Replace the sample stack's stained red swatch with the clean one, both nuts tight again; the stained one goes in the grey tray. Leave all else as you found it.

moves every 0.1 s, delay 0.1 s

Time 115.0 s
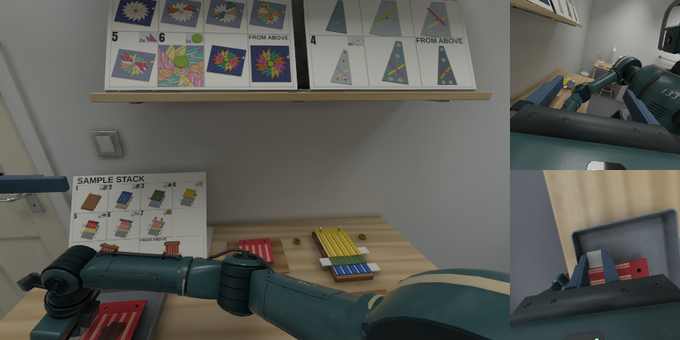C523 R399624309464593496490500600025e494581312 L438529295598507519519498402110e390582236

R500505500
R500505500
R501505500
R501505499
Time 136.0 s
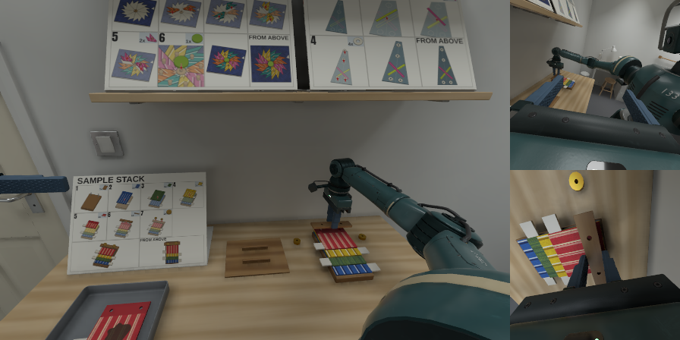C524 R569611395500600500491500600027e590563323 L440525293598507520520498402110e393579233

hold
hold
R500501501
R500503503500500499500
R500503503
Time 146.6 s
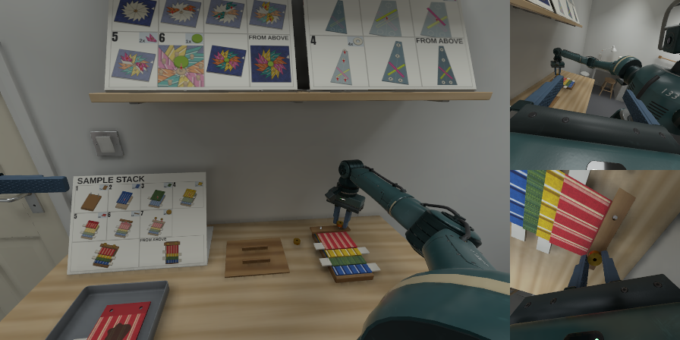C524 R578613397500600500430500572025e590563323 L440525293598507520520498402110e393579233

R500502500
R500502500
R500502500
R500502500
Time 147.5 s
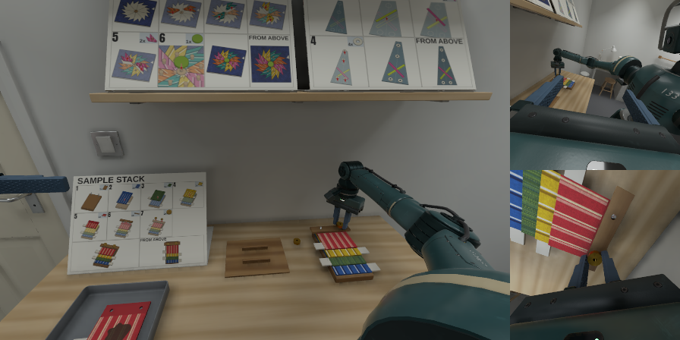C524 R578614398500600500440500580025e590563323 L440525293598507520520498402110e393579233

R500502500500547499500
R500502500500554499500
R500502500499556499500
R500502500499556499500
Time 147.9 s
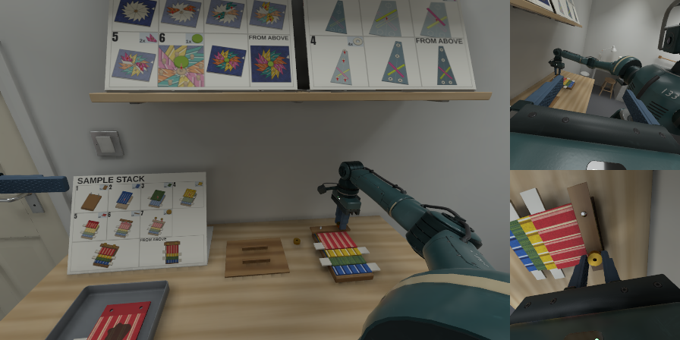C522 R576618399500600500502500600025e588567324 L438529295598507519519498402110e390582236

R500502500500555499500
R500502500500556499500
R500502500499556499500
R500502500499555499500
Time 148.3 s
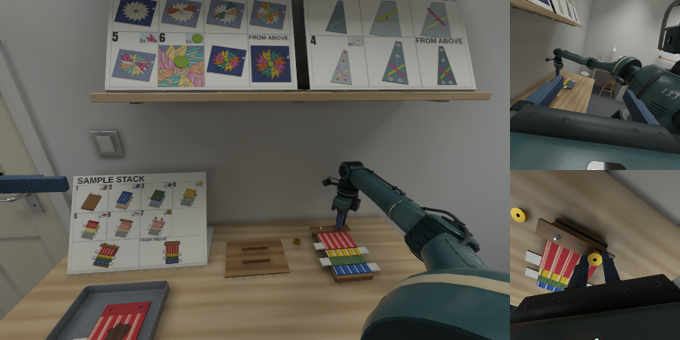C522 R576618399500600500576500565025e588568324 L438529295598507519519498402110e390582236

R500502500499556499500
R500502500500555499500
R500503500500556499500
R500503500499556499500e498502500
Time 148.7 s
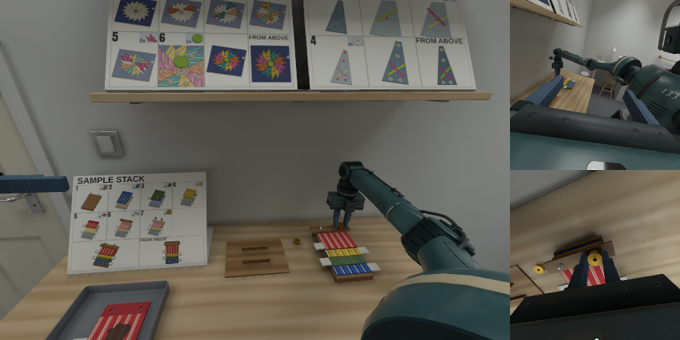C522 R576618399499600501597501477025e586571324 L438529295598507519519498402110e390582236

R500503500499556499500
R500503500499556498500
R501503500499556498500
R501503500499556499500
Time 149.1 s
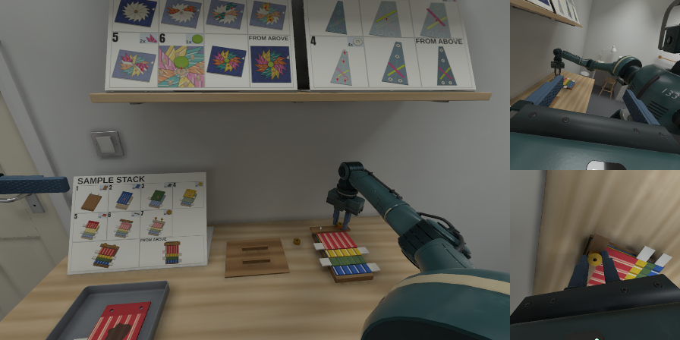C524 R577614398500600500557500418025e587568323 L440525293598507520520498402110e393579233

R501503500499555499500
R501503499499555498500
R501503499499552498500
R501503499499533499500
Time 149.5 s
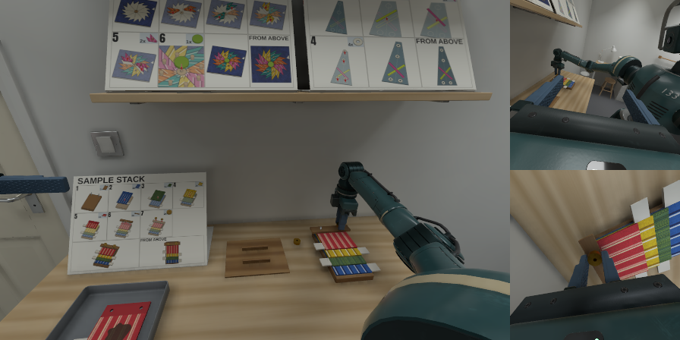C524 R578614398500600501478501402025e586570323 L440525293598507520520498402110e393579233

hold
R500503499499502500500
hold
R501503499499499500510
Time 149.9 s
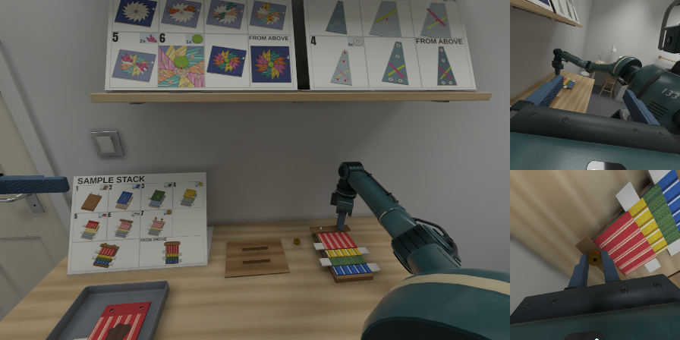C524 R578614398500600501460501408025e585571323 L440525293598507520520498402110e393579233

R501502499499493500509
R500501500500483500500
R500499501500466501500
R500499500500452501500
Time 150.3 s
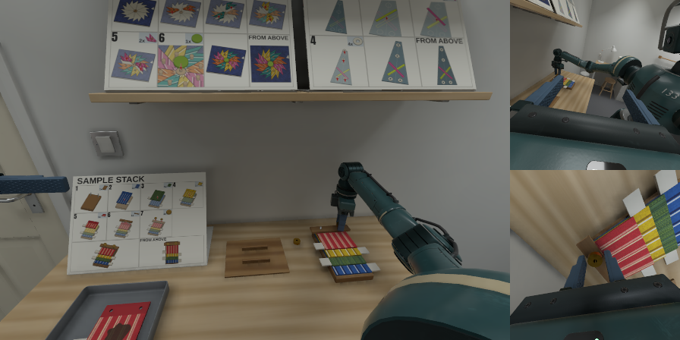C524 R578615398500600500488500401034e585571323 L440525293598507520520498402110e393579233

R500499500501447501500e507493499
R500499500501445501500
R500499500500445501500
R500500500500445501500
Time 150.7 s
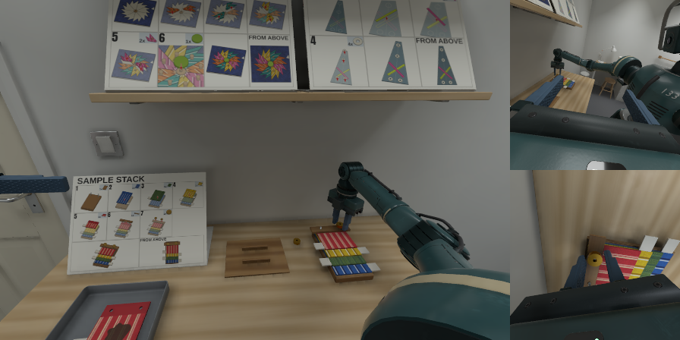C524 R577614398500600500565500424034e587568323 L440525293598507520520498402110e393579233

R500500500500445501500
R500500500500446501500
R500500500500446501500
R500500500500445501500
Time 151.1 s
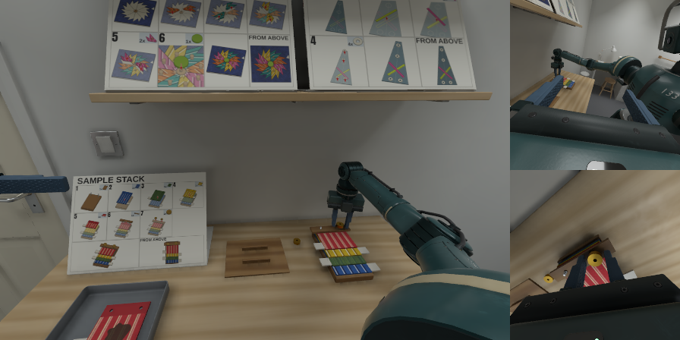C524 R577614397500600500599500486034e588567323 L440525293598507520520498402110e393579233

R501500500501445501500
R501500501501445501500
R500500500500445501500
R499500500500445501500
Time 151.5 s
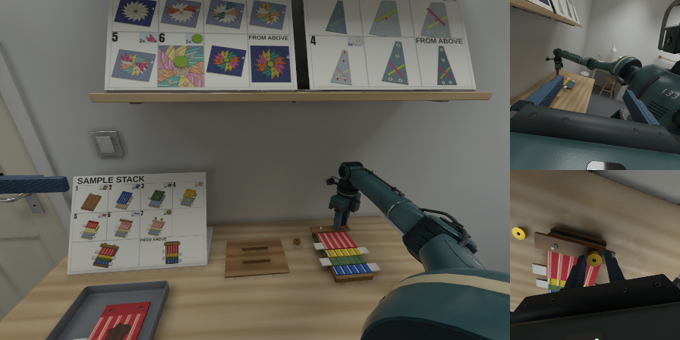C524 R578614398500600500576500565034e589565323 L440525293598507520520498402110e393579233

R500500500500446501500
R500499500500445501500
R500499500501445501500e503495501
R500500501501446501500
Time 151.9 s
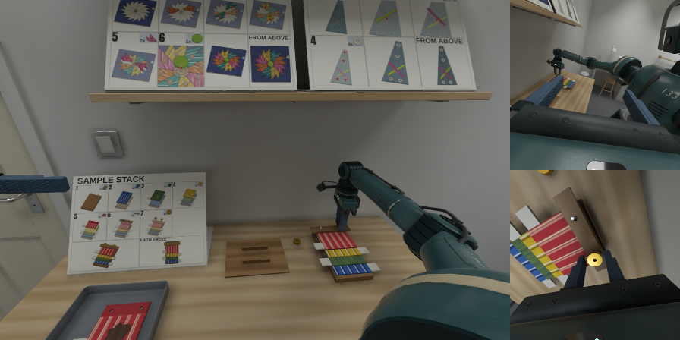C524 R577614397500600500503500600034e589564323 L440525293598507520520498402110e393579233

R500500500501445501500
R500500500500448501500
R501500500500468500500
hold
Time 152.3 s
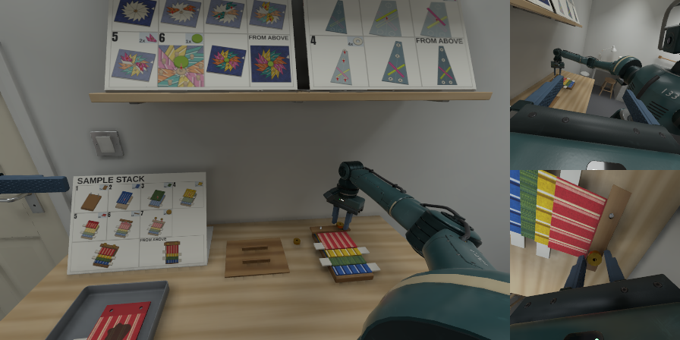C524 R578614398500600500431500572034e590563323 L440525293598507520520498402110e393579233

hold
R500500500500500500486
hold
hold
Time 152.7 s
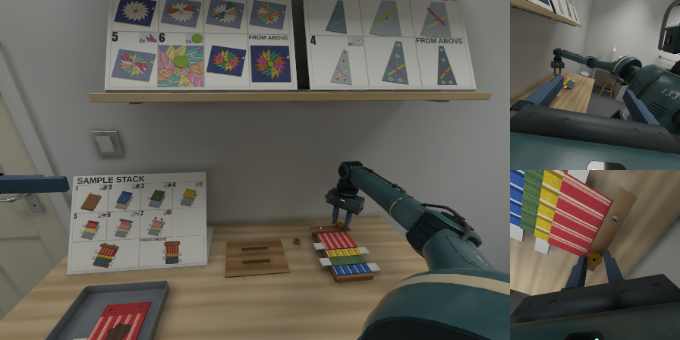C524 R578614398500600500430500571027e590563323 L440525293598507520520498402110e393579233

hold
R500500500500504500500
R500500500500523500495
R500500500500544499500
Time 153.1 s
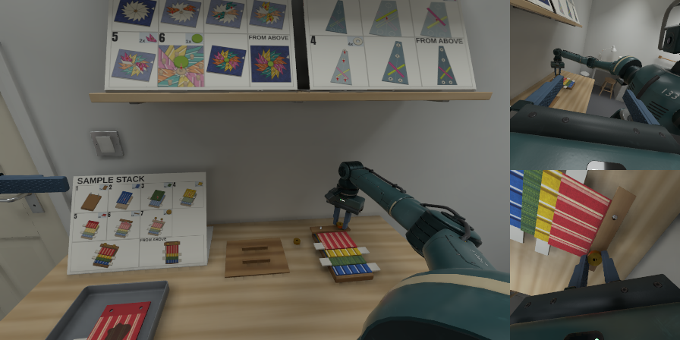C524 R578614398500600500435500576024e590563323 L440525293598507520520498402110e393579233

R500501500500553499500
R500501500500555499500
R500501500499555499500e499500501
R499501500499555499500
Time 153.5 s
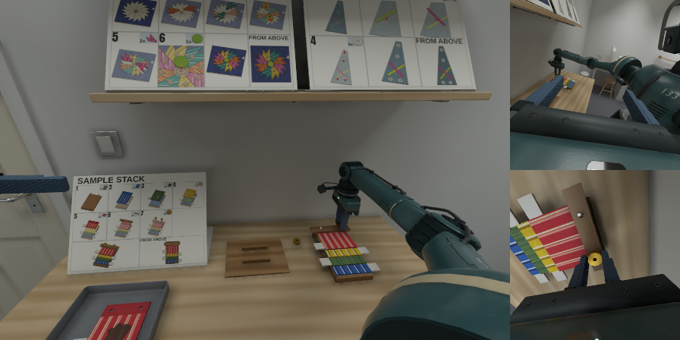C524 R578614397500600500519500598024e590564323 L440525293598507520520498402110e393579233

R500501501499555499500
R500501501499555499500
R500501501500556499500
R500501501500556499500
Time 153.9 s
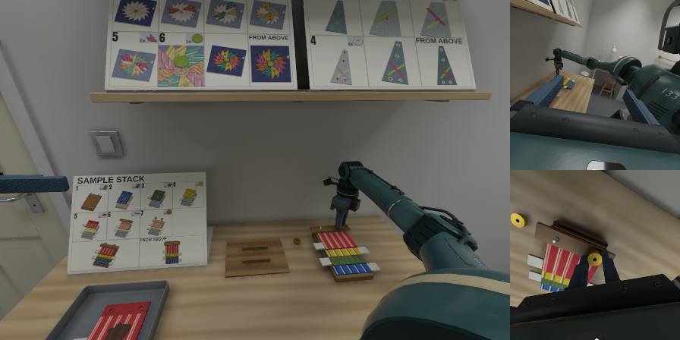C522 R576618399500600500586500551024e587569324 L438529295598507519519498402110e390582236

R500501501500555499500
R500501501500555499500
R500501501500555499500
R500501501500555498500
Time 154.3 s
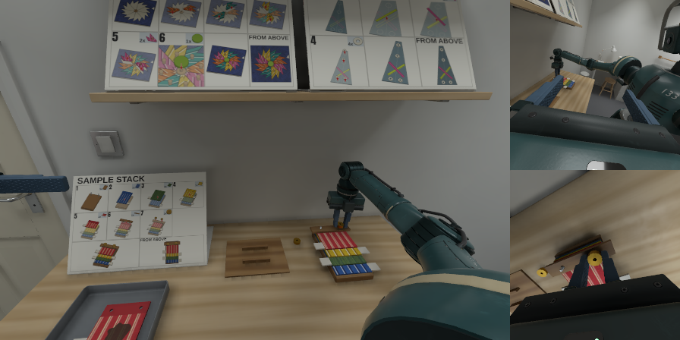C522 R576618399499600500595501470024e586571324 L438529295598507519519498402110e390582236

R501501501499555498500
R501501501499555499500
R501501500500555499500e499503500
R501501500500555498500
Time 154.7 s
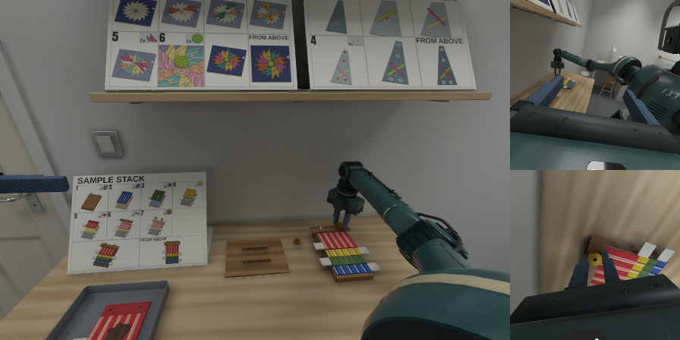C522 R576618399499600500541501409024e585572324 L438529295598507519519498402110e390582236

R501502500499555498500
R501502500499553498500
R501502500499539499500
R501502499499524499500
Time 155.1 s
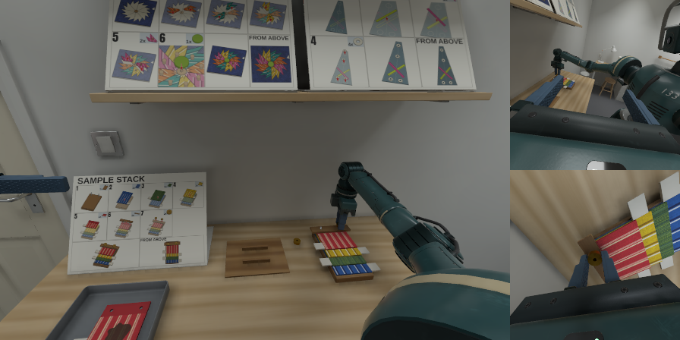C524 R578614398500600501470500405024e585571323 L440525293598507520520498402110e393579233

R501502499499512500500
hold
hold
R500500500500500500500
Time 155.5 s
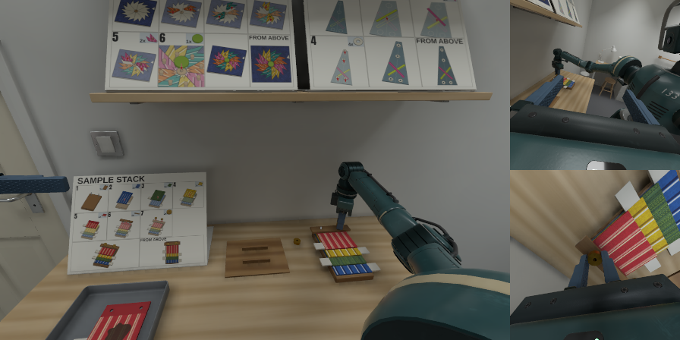C524 R578614398500600501460500409024e585571323 L440525293598507520520498402110e393579233

hold
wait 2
R501501499500492500510
R501502499499481500500
R501502499500466500500
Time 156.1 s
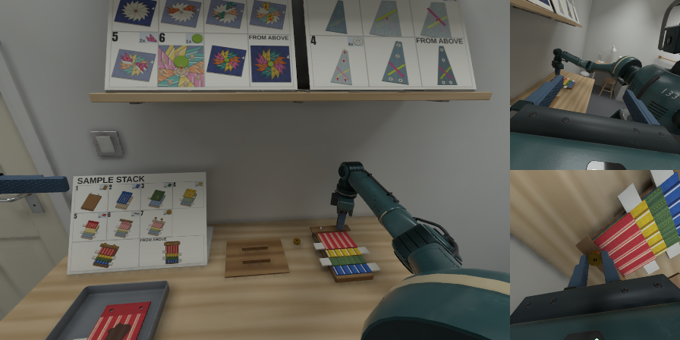C524 R578615397500600500472500404034e585571323 L440525293598507520520498402110e393579233

R500500500501452501500
R500499500500446501500
R500499500500446501500
R500500500500446501500
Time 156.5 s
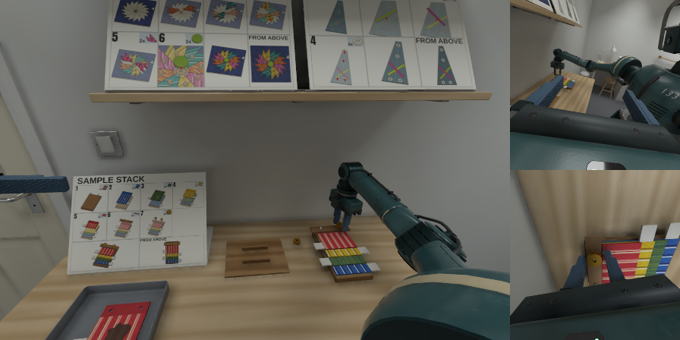C524 R578615398500600500547500412034e586569323 L440525293598507520520498402110e393579233

R500500500500445501500
R500500501500445501500
R500500501500445501500
R500500500500445502500
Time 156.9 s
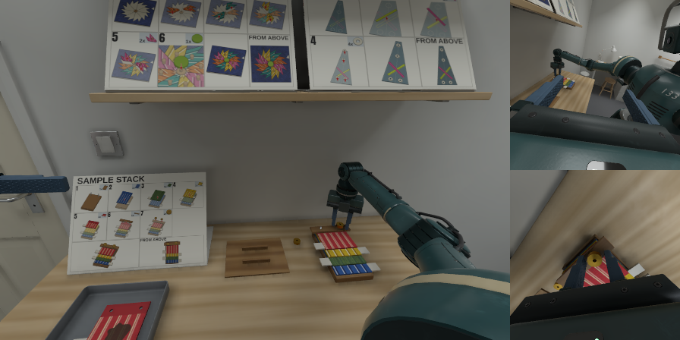C524 R578615398500600500597500476034e587567323 L440525293598507520520498402110e393579233

R500500500500445501500
R500500500501445501500
R500499500501445501500
R500500500500445501500
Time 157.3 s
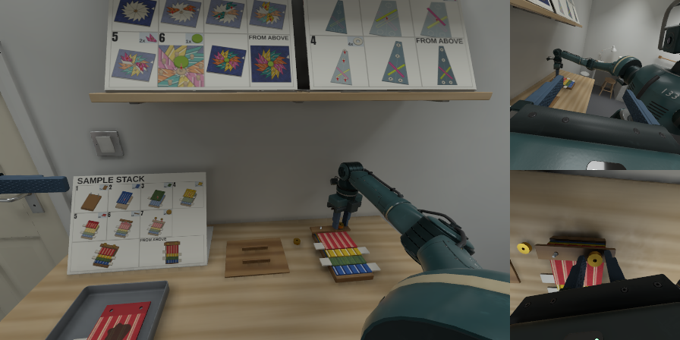C524 R578615397500600500583500556034e589566323 L440525293598507520520498402110e393579233

R500500500500445501500e503493501
R500500500500445501500
R501499500501445501500
R500500500500445501500
